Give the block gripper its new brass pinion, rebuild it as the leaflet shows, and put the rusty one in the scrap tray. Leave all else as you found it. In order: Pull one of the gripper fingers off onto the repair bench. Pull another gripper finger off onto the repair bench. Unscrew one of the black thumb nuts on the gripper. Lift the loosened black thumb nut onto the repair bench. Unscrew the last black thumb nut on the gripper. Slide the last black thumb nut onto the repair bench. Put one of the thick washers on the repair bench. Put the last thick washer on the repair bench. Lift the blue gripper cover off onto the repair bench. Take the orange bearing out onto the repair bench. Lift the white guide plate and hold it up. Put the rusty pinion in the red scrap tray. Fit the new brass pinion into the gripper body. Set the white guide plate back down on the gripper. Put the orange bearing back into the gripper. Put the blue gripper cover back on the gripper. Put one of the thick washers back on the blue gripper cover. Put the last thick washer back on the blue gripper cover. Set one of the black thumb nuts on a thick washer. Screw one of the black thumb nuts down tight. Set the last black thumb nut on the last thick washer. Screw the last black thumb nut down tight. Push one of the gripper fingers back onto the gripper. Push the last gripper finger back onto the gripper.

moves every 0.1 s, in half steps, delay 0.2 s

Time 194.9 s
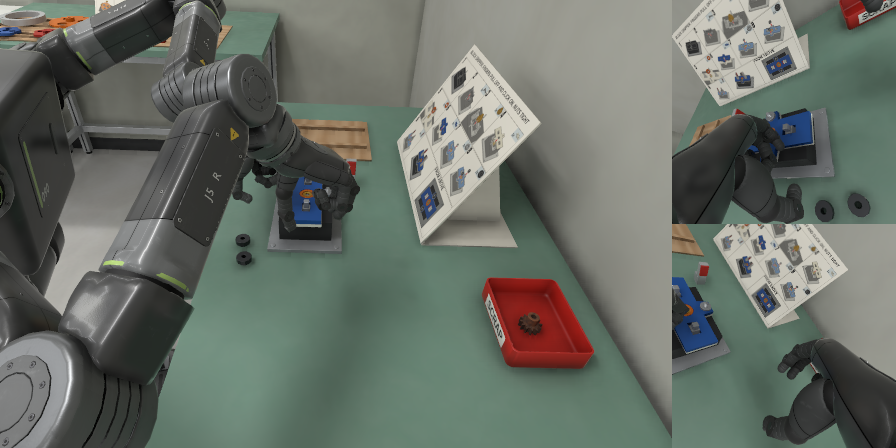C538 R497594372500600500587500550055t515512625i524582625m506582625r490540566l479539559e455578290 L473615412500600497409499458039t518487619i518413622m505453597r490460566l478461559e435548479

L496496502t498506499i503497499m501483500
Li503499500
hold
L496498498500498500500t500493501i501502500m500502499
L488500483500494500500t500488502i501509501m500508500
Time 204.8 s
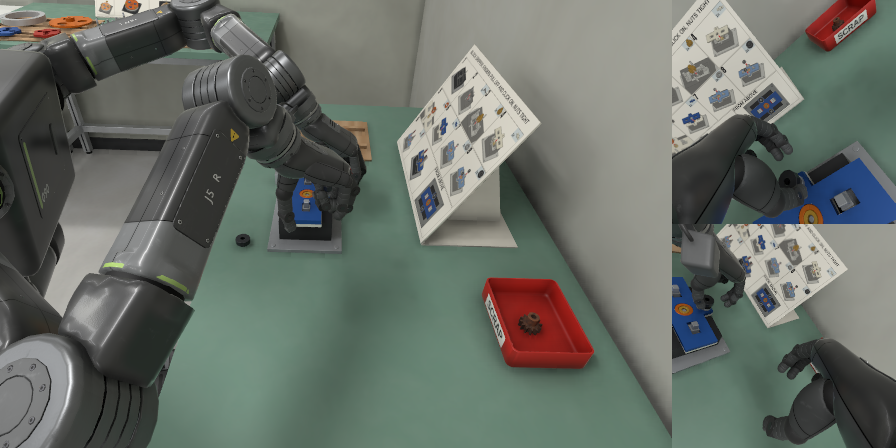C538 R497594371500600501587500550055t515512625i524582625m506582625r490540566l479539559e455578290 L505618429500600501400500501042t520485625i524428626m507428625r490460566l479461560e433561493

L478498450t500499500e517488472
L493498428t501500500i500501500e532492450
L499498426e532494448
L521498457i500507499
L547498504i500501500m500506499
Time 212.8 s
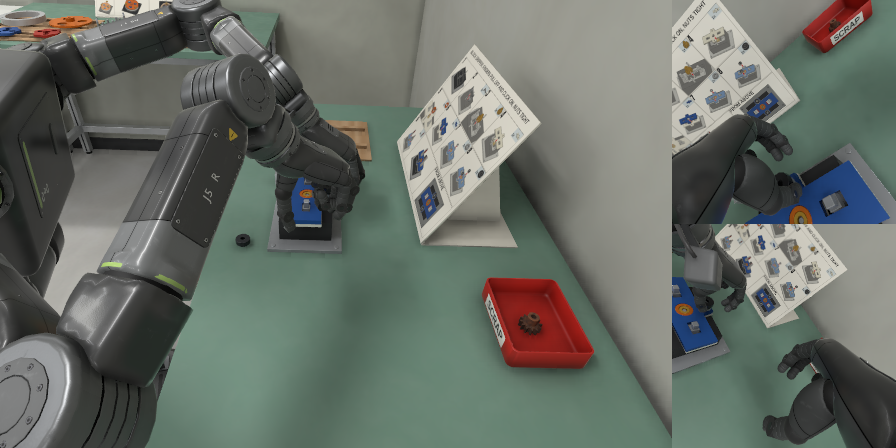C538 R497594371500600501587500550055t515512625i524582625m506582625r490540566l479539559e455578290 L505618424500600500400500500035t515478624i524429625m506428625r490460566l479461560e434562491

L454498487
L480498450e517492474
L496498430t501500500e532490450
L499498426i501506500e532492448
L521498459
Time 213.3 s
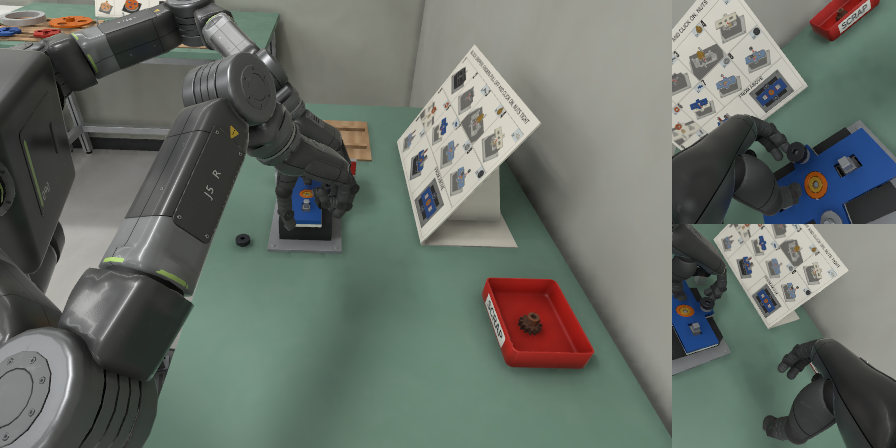C538 R497594372500600500587500550055t515512625i524582625m506582625r490540566l479539559e455578290 L499619432501600500400501499039t514478624i523423626m506427625r490460566l479461560e430562498

L547496502i500501500m501506499
L540498552m500502500
L515498575
L487500560t497499500m500499500
L475500527t492493499e481496526
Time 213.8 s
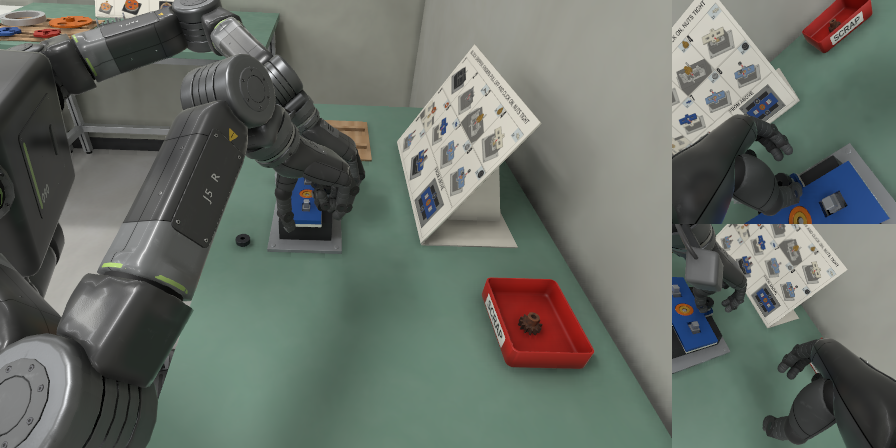C538 R497594372500600501587500550055t515512625i524582625m506582625r490540566l479539559e455578290 L505618425500600500400500500037t518480625i524428625m507428625r490460566l479461560e434562491

L476500485e500488496
L488498467t499499500e512494480
L495500472t501500500e512500482
hold
hold
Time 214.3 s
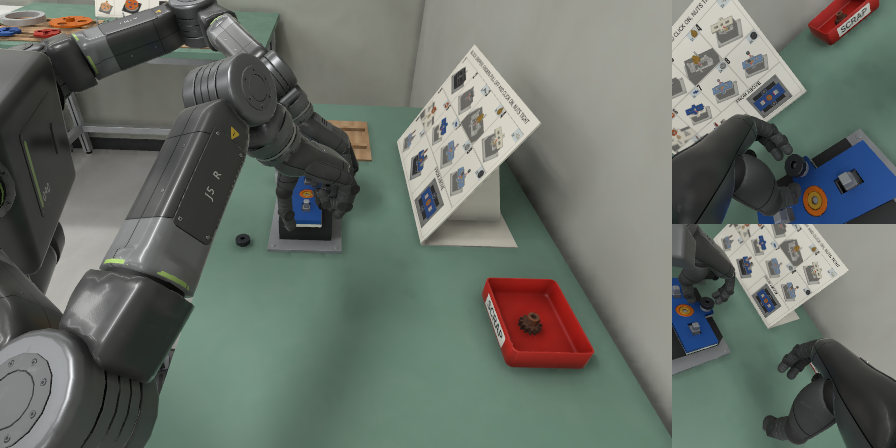C538 R497595372500600500587500550055t515512625i524582625m506582625r490540566l479539559e455578290 L502619430500600500400500500036t514478624i524428625m507427625r490460566l479461560e432562495

Lt500498500i500503500m500503500
Lt500496500i500505500m500505500
Lt500496500i500505500
Lt500496500i500505500m500505500
Lt500496500i500505500m500505500
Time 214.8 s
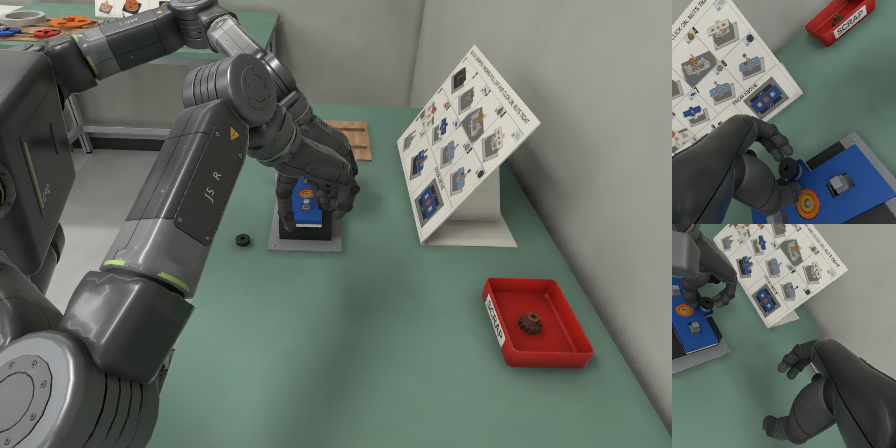C538 R497594372500600500587500550055t515512625i524582625m506582625r490540566l479539559e455578290 L502619429500600500400500500032t515477624i524430625m507430625r490460566l479461560e432562494

Li500505500m500505500
Lt500501500m500505500
Lt500494499i499504499m500503499
Lt502480494i498510497m499508496r500499498l500500498
L496498500t503468488i497515494m499513493r500500497l501500497
L496498500500506500500t504466486i497517494m499515493
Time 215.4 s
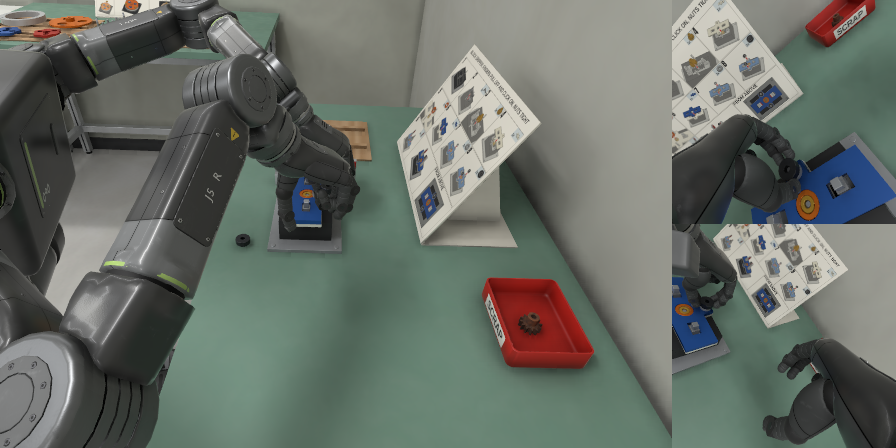C538 R497594372500600500587500550055t515512625i524582625m506582625r490540566l479539559e455578290 L502619428500600500400500500023t515474624i524436626m507436626r490460566l479461560e432562494

L498496500500536500500t504466486i497518493m499516493r500500497l501499497
L498496502500570500500t504467486r500500497e482510530
L498496502498586500500l500500498
L498496502498588498500r500500497l500500498
L498496500498586498500
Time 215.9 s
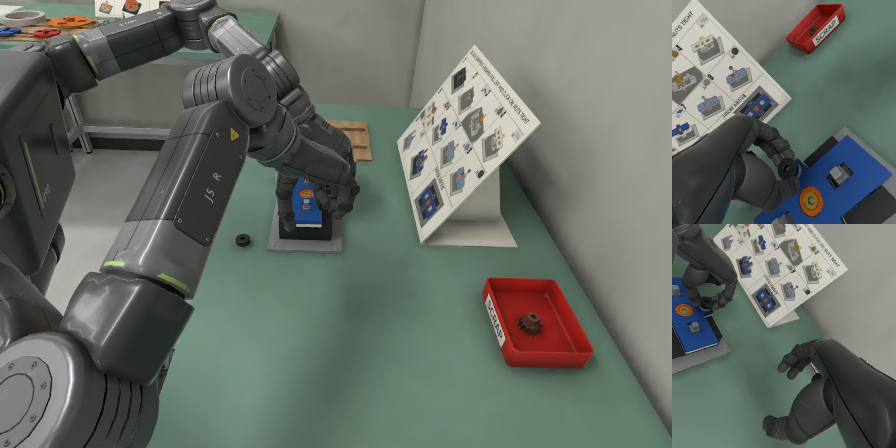C538 R497594372500600500587500550055t515512625i524582625m506582625r490540566l479539559e455578290 L502619428499600501403499524019t516471624i523437625m505438625r490460561l479460556e430563497

L498496500500588498500t501467486i498519493r500499497l500499498
L498496500500590498500e524576479
L498496500500580498500e528580466
L496496500498550500500i496518493r500499499l500499498
L496496500
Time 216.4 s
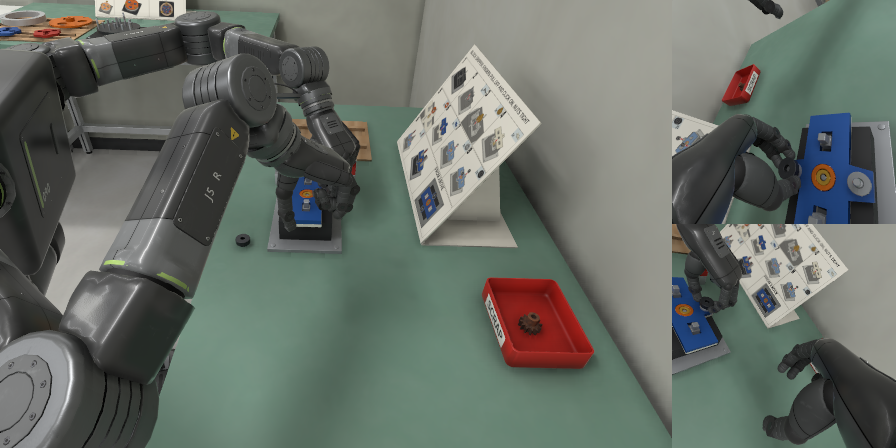C538 R497594372500600500587500550055t515512625i524582625m506582625r490540566l479539559e455578290 L502619428500600500446500584018t517471624i525437625m505438625r490459558l478459553e431575499

hold
Lt499467485r499499499
hold
hold
hold
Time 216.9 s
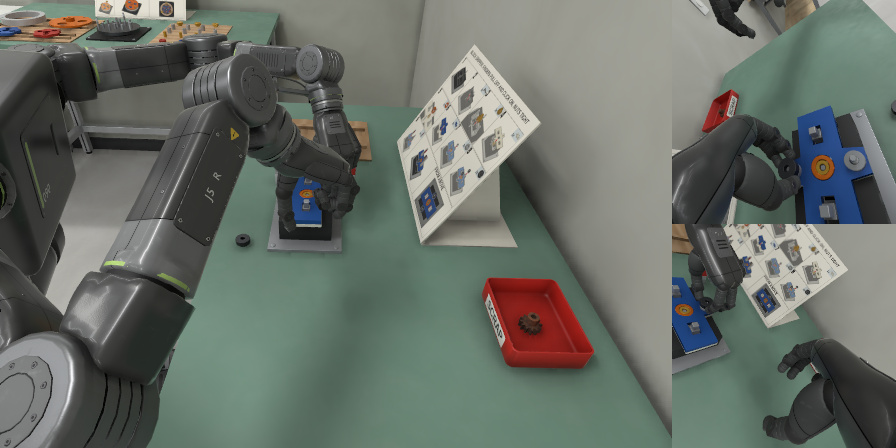C538 R497594372500600500587500550055t515512625i524582625m506582625r490540566l479539559e455578290 L502619428500600499466501594018t517471624i525437625m504438625r490458557l478459551e433582496

hold
hold
hold
hold
hold
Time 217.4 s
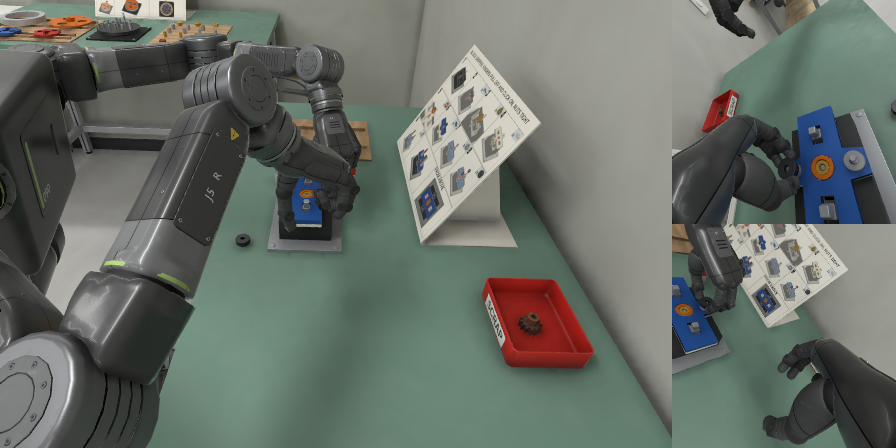C538 R497594372500600500587500550055t515512625i524582625m506582625r490540566l479539559e455578290 L502619428500600499466500594018t516470624i525437625m504438625r490458556l478458551e433582496

Lt499479493i498511496m501509496
Lt500496499i500502499m500502499
Lt500501500i500499500m500499500
L496496500t500501500i500499500
Lt500501500i500498500m500498500
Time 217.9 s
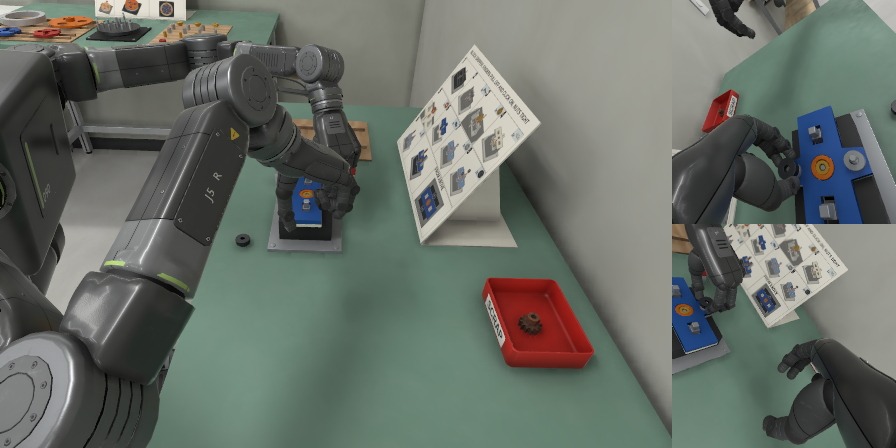C538 R497594372500600500587500550055t515512625i524582625m506582625r490540566l479539559e455578290 L502619428500600499466501594019t516471624i525437625m505437625r490458556l478458551e433582496

Lt500502500i500497500m500498500
Lt500506500i500493500m500492500r500501502l500501502
Lt499506500i499493500m501492500r500501504l500501503
Lt499504500m501494500l501503504
Li499498500m501498500r500501506l501501505
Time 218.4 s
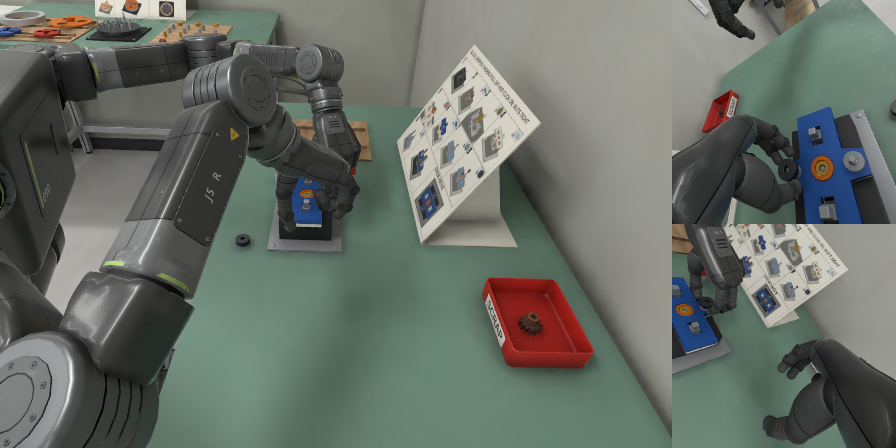C538 R497594372500600500587500550055t515512625i524582625m506582625r490540566l479539559e455578290 L502619428500600499466500594031t516477624i525431625m504431625r490458557l478459552e433582496

L498498500500486500500m501500500
L498498500502452500500r500501505l500500503
L498498502502424500500r500500502
L496496502500412498500r500500502l500500502
L496496500498412498500e491480511
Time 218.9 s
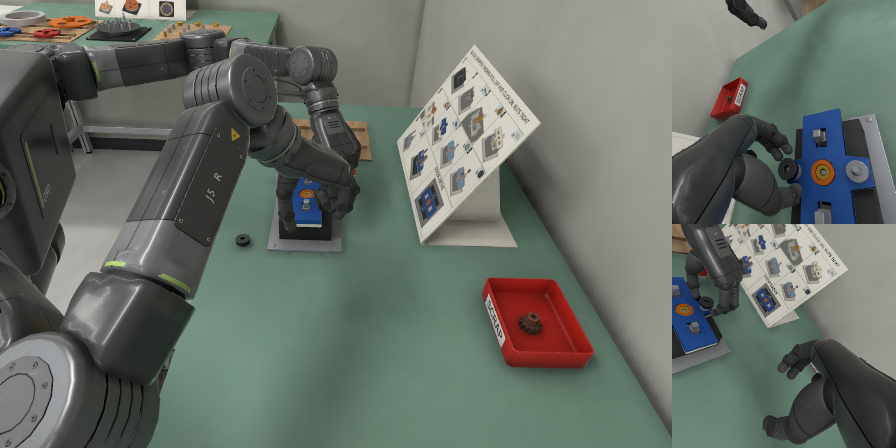C538 R497595372500600500587500550055t515512625i524582625m506582625r490540566l479539559e455578290 L502619428500600501447499585037t515479624i524428625m506428625r490460565l478461558e432580498

L498498500498408500500l501500501e505508493
L498500500500400500500e519516474
L499498494500402500500
L499494478500436498500
L502494466
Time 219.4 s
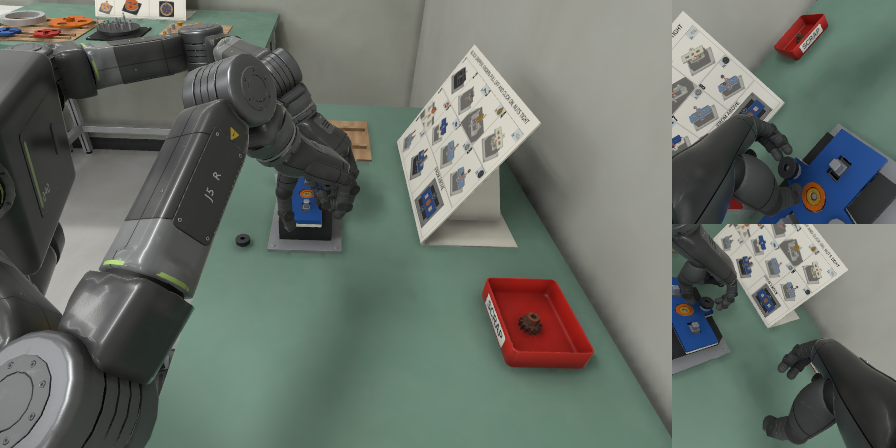C538 R497594372500600500587500550055t515512625i524582625m506582625r490540566l479539559e455578290 L502619429500600500402500519037t515479624i524428625m506428625r490460566l479461559e431578499

L513496478
L525498503
L519498544
L498498571
L466498569t495497500e463498557
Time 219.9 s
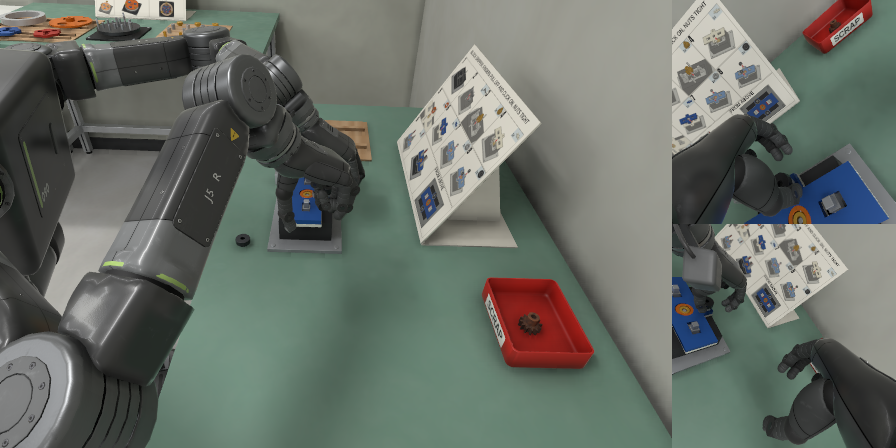C538 R497594372500600500587500550055t515512625i524582625m506582625r490540566l479539559e455578290 L505618424500600500400500500037t515479624i524428625m506428625r490460566l479461559e436577491

L447500541t492493499
L456500485t498497500
L482498448
L495496428t501500500
L497498426i502506499
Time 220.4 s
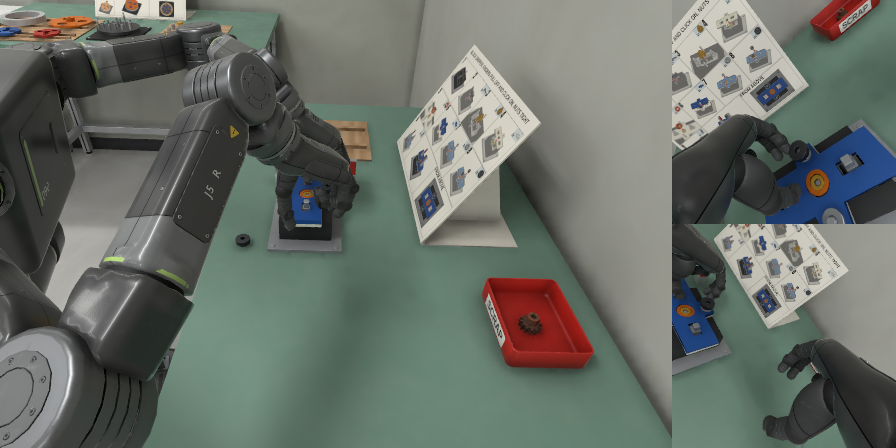C538 R497594373500600500587500550055t515512625i524582625m506582625r490540566l479539559e455578290 L498619434501600500400501500036t514478624i523427626m506428625r490460566l479461559e430578500

L507498459i500507499
L518498502i500502500m501507499
L518498532i500499500m500502499e494496513
L507500539i500499500
L501500528m500499500
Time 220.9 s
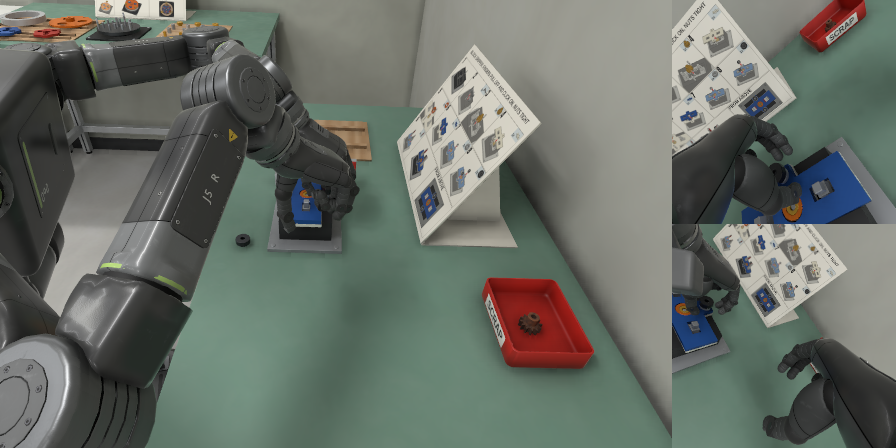C538 R497594371500600501587500550055t515512625i524582625m506582625r490540566l479539559e455578290 L501618424500600500400500500035t515478624i524429625m506428625r490460566l479461559e436578492

hold
hold
Lt500497500i500503500m500503500
Lt500495500i500504500m500505500
Li500504500m500505500
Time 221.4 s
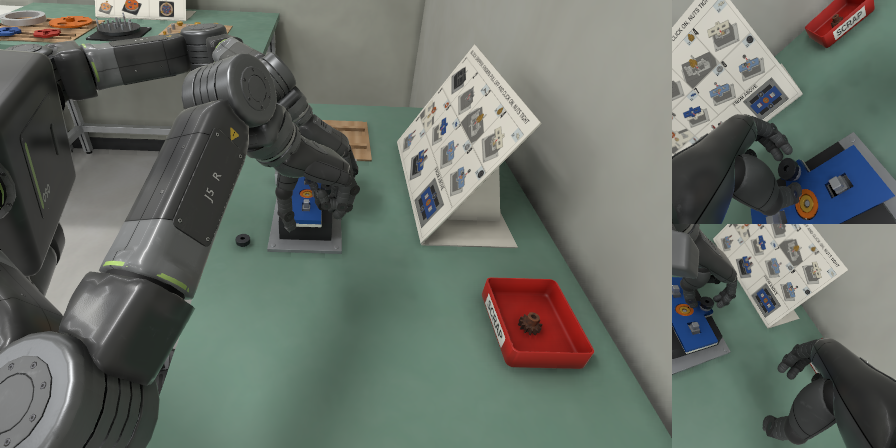C538 R497594372500600500587500550055t515512625i524582625m506582625r490540566l479539559e455578290 L502619428500600500400500500036t515478624i524428625m506428625r490460566l479461559e434577495

Lt500496500i500504500m500505500
Lt500496500i500504500m500505500
Lt500496500i500504500m500505500
Lt500501500i500504500m500501500
Li500505500
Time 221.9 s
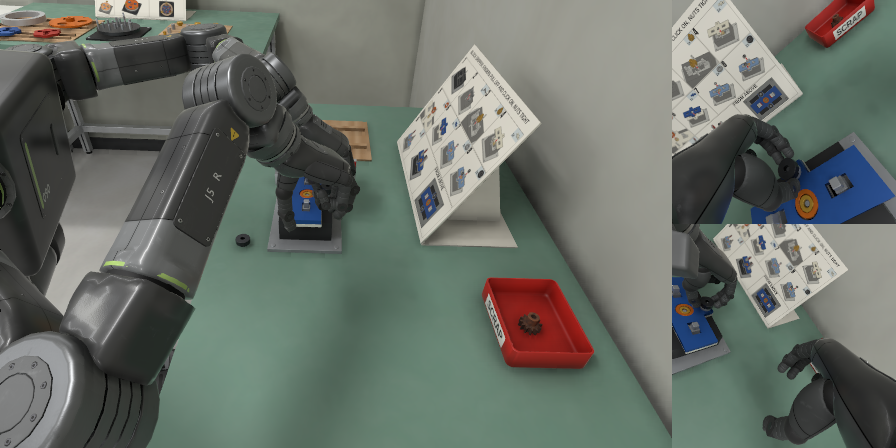C538 R497594372500600500587500550055t515512625i524582625m506582625r490540566l479539559e455578290 L502619428500600500400500500024t515473625i524434625m506435626r490460566l479461559e434577495

Lt501491498i499503499m500505498r500500499
L496498502t502478494i498508497m499511496r500500497l500500498
L496498502500510500500t502473491i498511496m499513495
L496498502500546500500t502475491r500500497l501500497
L498498502500584500500i498512496m500513495r500500497e476506533
L498496502498600500500l501499498
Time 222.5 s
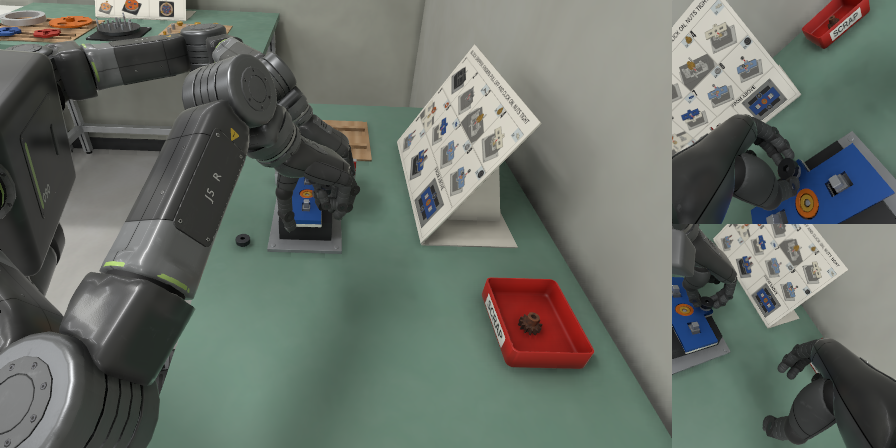C538 R497594372500600500587500550055t515512625i524582625m506582625r490540566l479539559e455578290 L502619428500600500400500506019t515470624i524436625m505436625r490460564l479461558e434577496

L498496500498598500500t498474490i498515495m500513494r500500497l500500498
L496498498500596500500t497471488i498517494m500514493l500500498
L496496498500596498500t496468486i498519493m500515493r500499497l500500498
L496496498498590498500t495468486r500499497l500499498
L494496499498558498500t494468486l500499498
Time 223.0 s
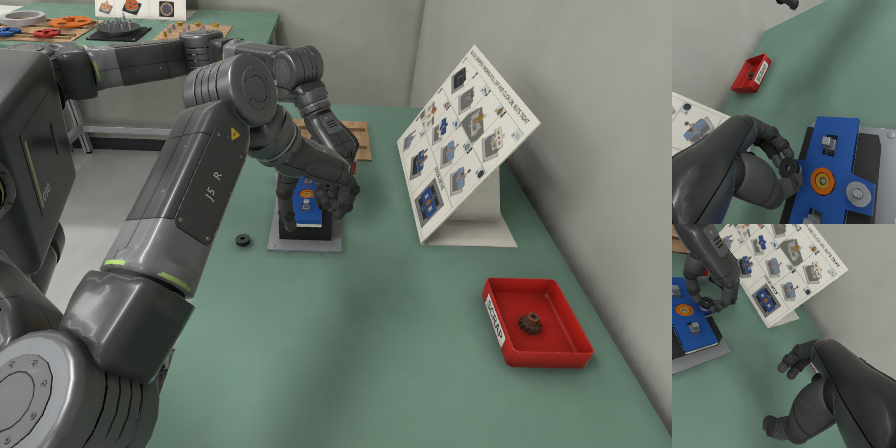C538 R497595372500600500587500550055t515512625i524582625m506582625r490540566l479539559e455578290 L502619429499600501436499577018t521470624i523435625m505438625r490460560l479461554e431581500

L494496499t493468486r500499498l500499498
L494496499500506500500
Lt493468486i497514495r500499499l500499499
Lm501517492r500499499
hold
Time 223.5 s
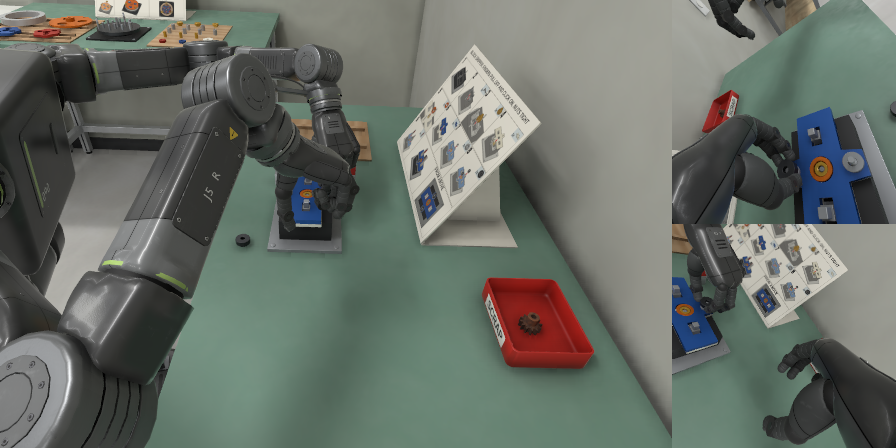C538 R497594372500600500587500550055t515512625i524582625m506582625r490540566l479539559e455578290 L501619428500600499466501594017t519470624i524439624m505437625r490459557l478459551e433585495

Lt493467485i498513495r499499499
hold
hold
Lt492467485r500499500
hold
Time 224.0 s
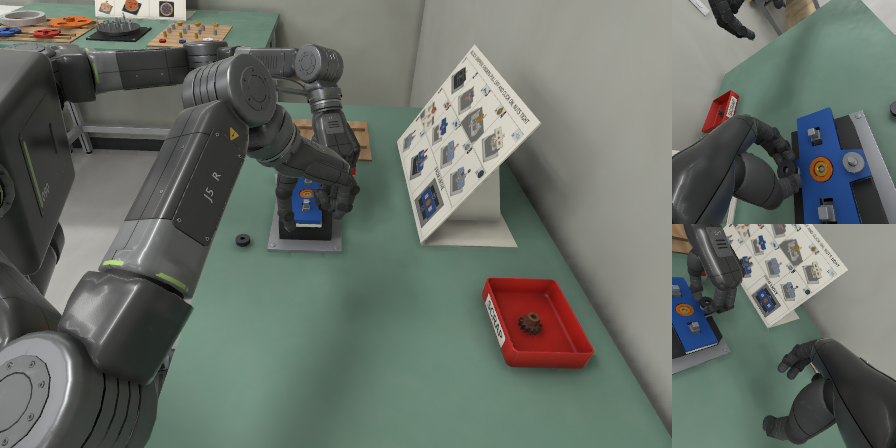C538 R497594372500600500587500550055t515512625i524582625m506582625r490540566l479539559e455578290 L501619428500600499466501594017t519470624i524439624m507436625r490457556l478458551e434585495

hold
hold
Lt491467485i498512496
hold
hold
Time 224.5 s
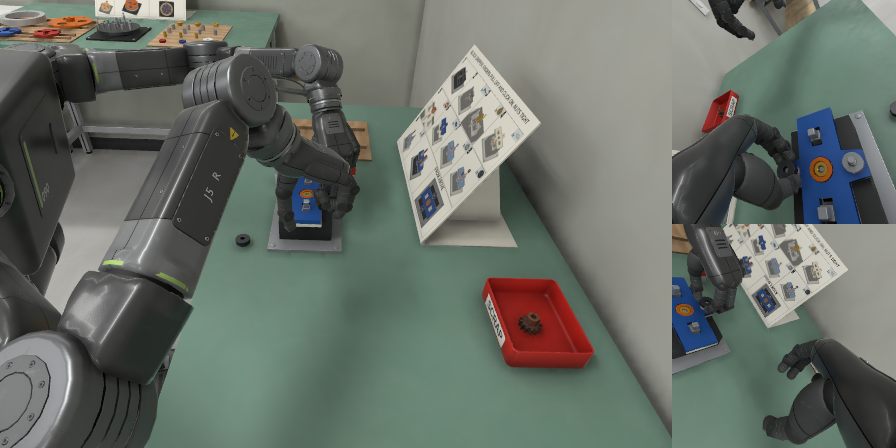C538 R497594372500600500587500550055t515512625i524582625m506582625r490540566l479539559e455578290 L501619428500600499466501594018t518470624i524439624m507436625r490457556l478458551e434585495

hold
Lt494481494i499506498m499510496
Lt499498500i500501500m500501500
Lt500501500i500499500m500499500
Lt500501500i500498500m500498500
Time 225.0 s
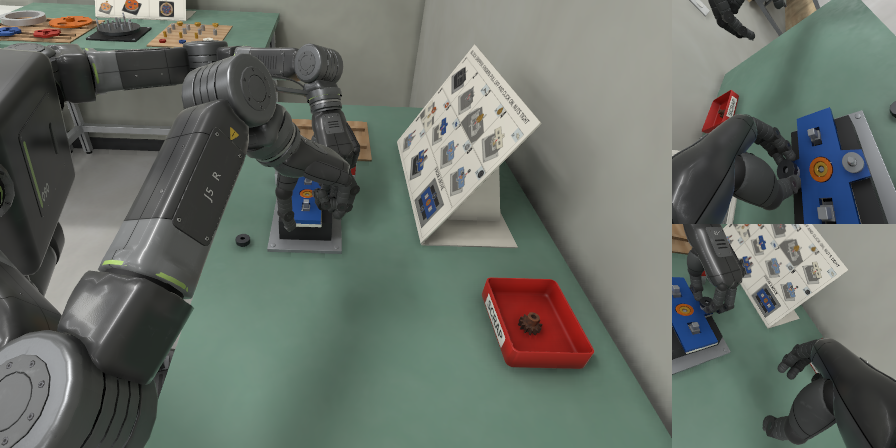C538 R497594372500600500587500550055t515512625i524582625m506582625r490540566l479539559e455578290 L501619428500600499466501594018t518471624i524439625m507436626r490457556l478458551e434585495

Lt499501500i500498500m500498500
Lt499502500i500498500m500498500
Lt498507499i499491500m500493500r500501502l500501501
Lt497509499i499489500r500502506l501502505
Lt497506499i499493500r500501504l500501504
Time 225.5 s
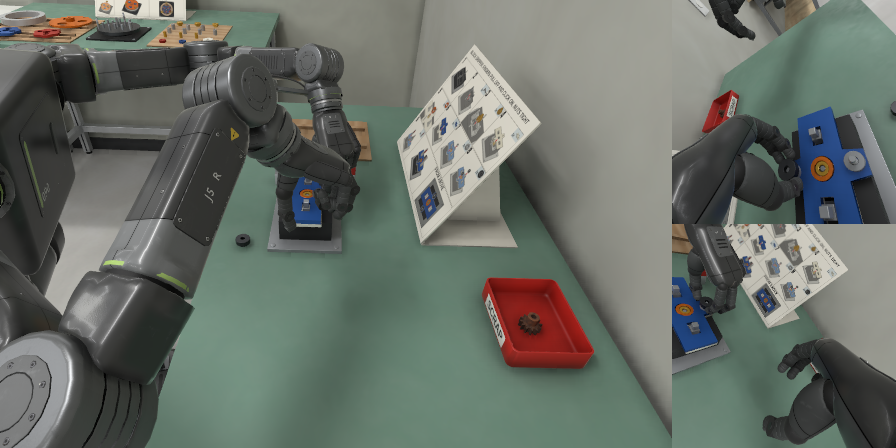C538 R497594372500600500587500550055t515512625i524582625m506582625r490540566l479539559e455578290 L502619428500600499466501594025t518474625i525435625m507433626r490457556l478458551e434585495

Lt498502500r500503504l500501503
L498498502500484500500t499499500r500502504l500500502e493490511
L498498502502448500500
L498498502502420500500l501500502
L496496500500410498500r500500502
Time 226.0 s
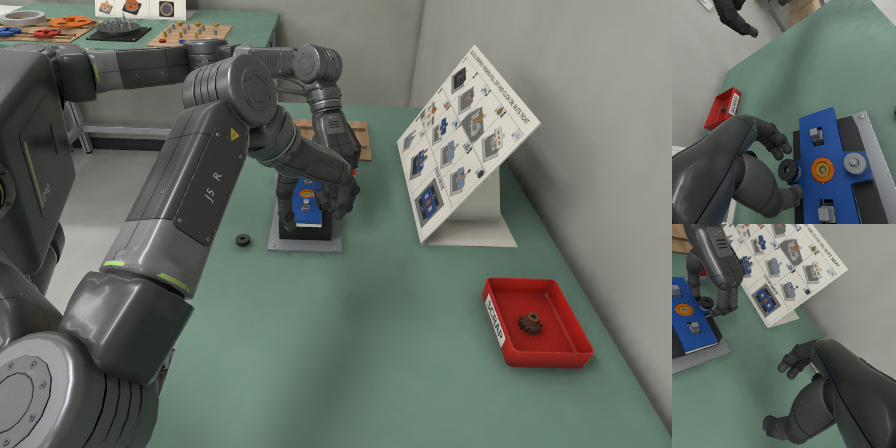C538 R497595372500600500587500550055t515512625i524582625m506582625r490540566l479539559e455578290 L502619428500600500458500591039t515480624i524427625m507427626r490461563l478460556e433584496

L496498500498408498500r500499502l501500502e495502507
L498486500498416500500e507518491
L498464498498436500500e514502482
L485448494500454500500t500499500m499502499l500501501
L459448481500464500500t500492499i500503500m499505498r500500499l500501500
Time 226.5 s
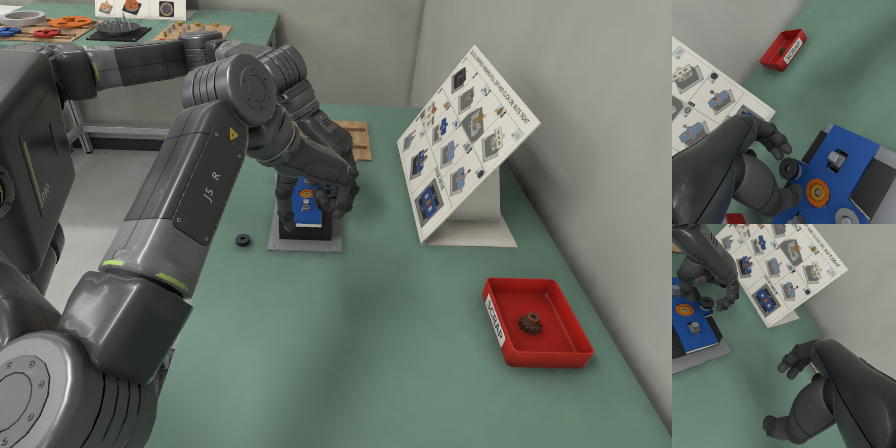C538 R497595372500600500587500550055t515512625i524582625m506582625r490540566l479539559e455578290 L502617428500600500408500538038t515480624i524427625m507427626r490460566l479460559e430582500

L429464466500466500500t500498500i500500501m500502499r500500499l500500501
L410480456500464500500t500492499i500504500m500504499r500500498l500500499
L399494452500464502500t500503501i500499500m500497501r500500501l500500501
L397500450500464502500r500500501e523480459
L395502450500464502500i500498500m500497501e528474446
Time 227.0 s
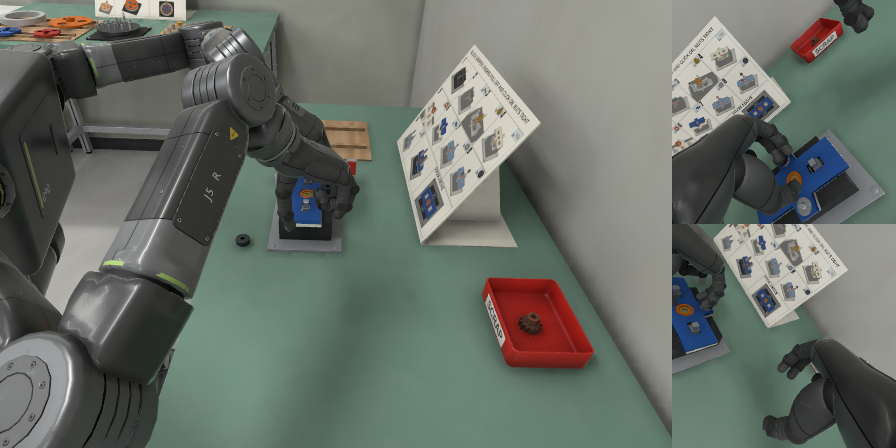C538 R497594372500600500587500550055t515512625i524582625m506582625r490540566l479539559e455578290 L487608421501600499400501506029t515474623i524429625m506431624r490460565l478461559e433576496

L397506450500464502500e527454438
L414522458502466502500e523440437
L445544474502466502500e515444444
L473566489500464502500e514468448
L490576499498464502500e513486454
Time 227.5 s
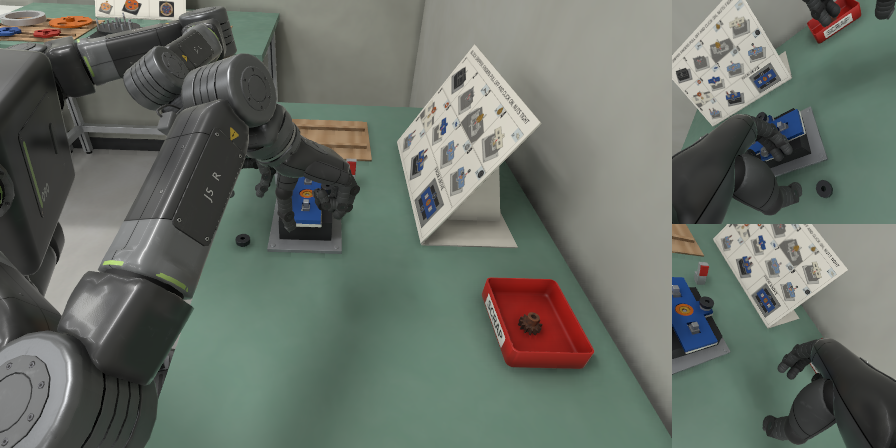C538 R497594372500600500587500550055t515512625i524582625m506582625r490540566l479539559e455578290 L464612409501600500403501475036t515478624i524428625m506428625r490460566l478461560e439567484

L496576502500464502500e515506460
L498566502500464500500
L498550500500470500500
L496526500
hold
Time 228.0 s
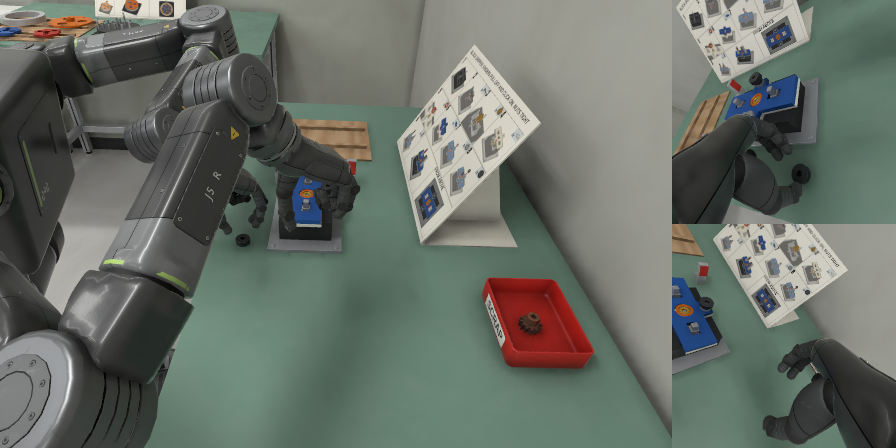C538 R497594372500600500587500550055t515512625i524582625m506582625r490540566l479539559e455578291 L462630408500600500416500446036t515478624i524428625m506428625r490460566l478461560e442565473

hold
hold
hold
hold
hold
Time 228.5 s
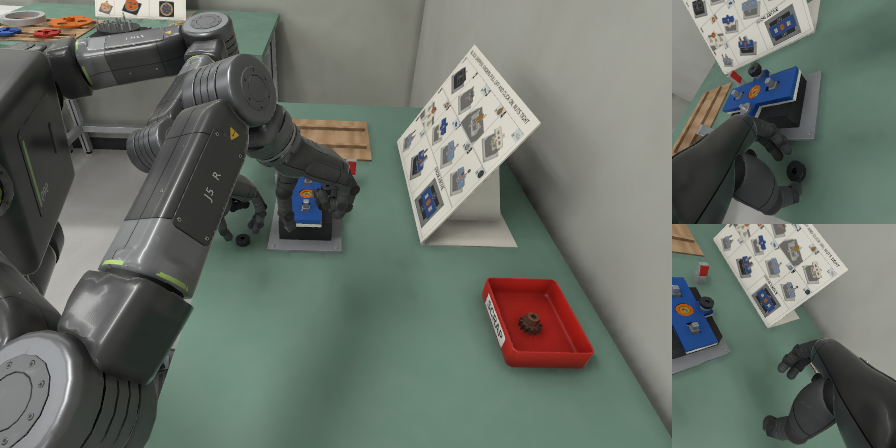C538 R497594372500600500587500550055t515512625i524582625m506582625r490540566l479539559e455578290 L462632408500600500418500443036t515478624i524428625m506428625r490460566l478461560e443567471

hold
hold
hold
L498506502
L500516502
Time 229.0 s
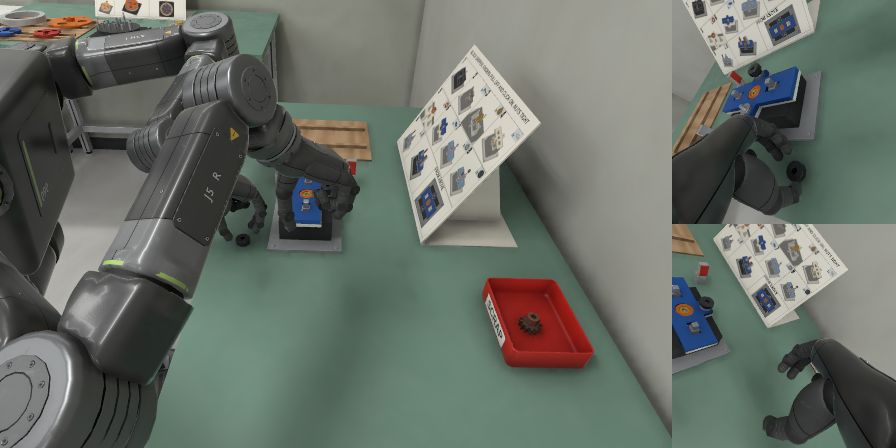C538 R497594372500600500587500550055t515512625i524582625m506582625r490540566l479539559e455578290 L462632408500600500418500443036t515478624i524428625m506428625r490460566l478461560e443567471

L500524500
L498524500
L496514500
hold
hold
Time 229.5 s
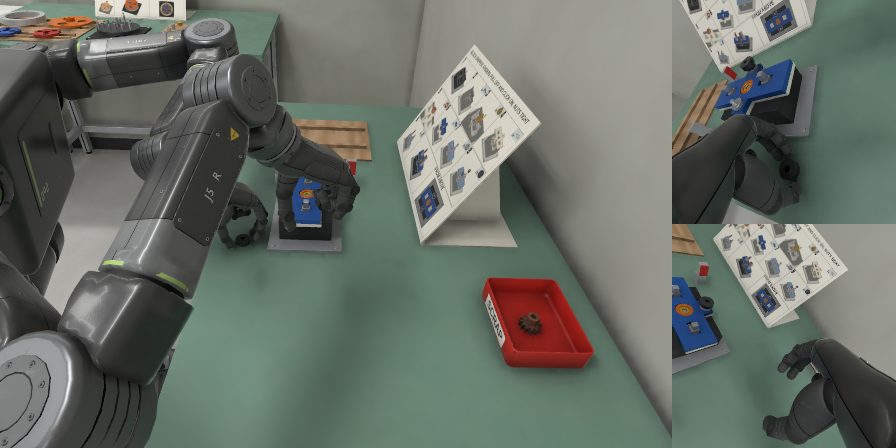C538 R497594372500600500587500550055t515512625i524582625m506582625r490540566l479539559e455578290 L462637408500600500418500443036t515478624i524428625m506428625r490460566l478461560e444570470

L498498502t500496500i500502500m500503500
Lt500494500i500505500m500505500
Lm500505500
Lt500495500i500505500m500505500
Lt500496500i500505500m500505500
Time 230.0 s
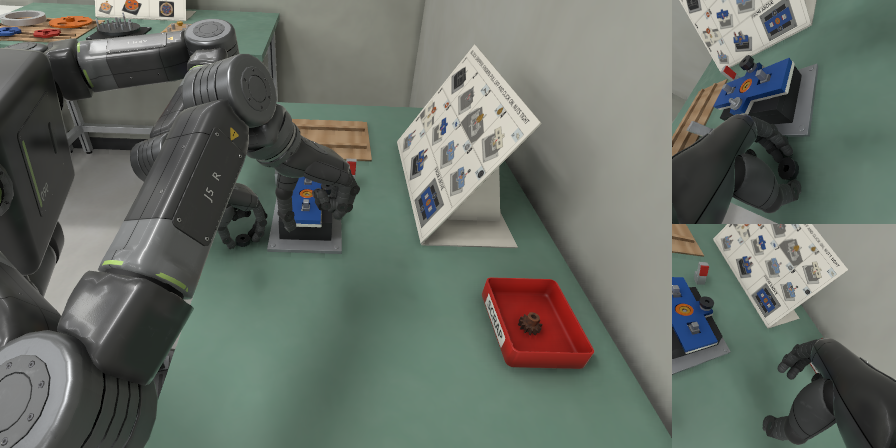C538 R497594372500600500587500550055t515512625i524582625m506582625r490540566l479539559e455578290 L462637408500600500418500443028t515474625i524431625m506431625r490460566l478461560e444571470

Lt500498500i500505500m500505500
Lt500499500i500501500m500501500
Lt500491497i499503499m500504498r500500499l501500499
Lt501482495i499506498m500507497r500500497l501500497
Lt502477492i499510497m500510496
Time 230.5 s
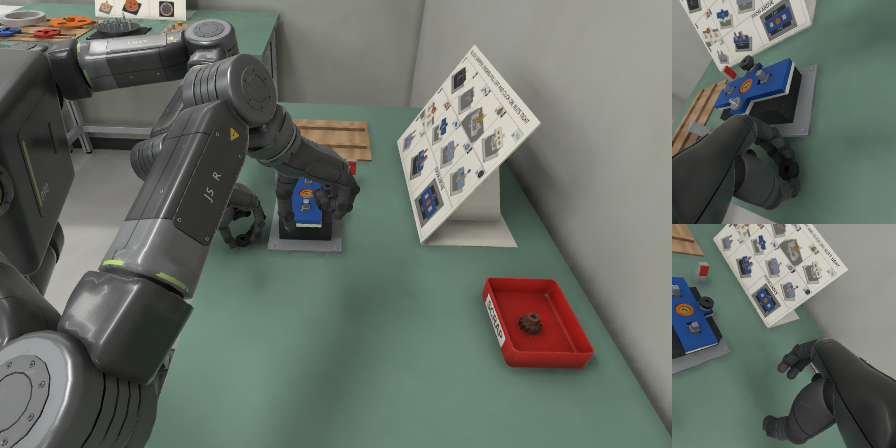C538 R497594372500600500587500550055t515512625i524582625m506582625r490540566l479539559e455578290 L462637408500600500418500443023t515473625i524435626m506435626r490460566l478461560e444571470

Lt502479493r500500497l501500497
Lt502479493i498511497m499511495r500500497l501499497
hold
Lr500500497l500500498
Lm500511496r500500497l500500498
